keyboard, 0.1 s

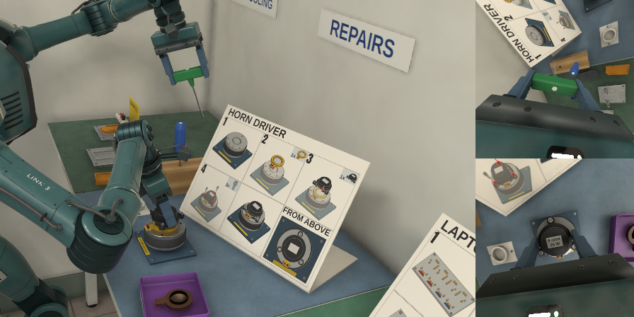R -108 622 1016, 32 94 14, 43 -1 -90, 63. L -87 370 1254, 35 94 3, -93 34 14, 75. Base. Camera 707, 4 42 91, 100 -9 0

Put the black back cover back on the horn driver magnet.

R> d1 f2 x10 L> x10
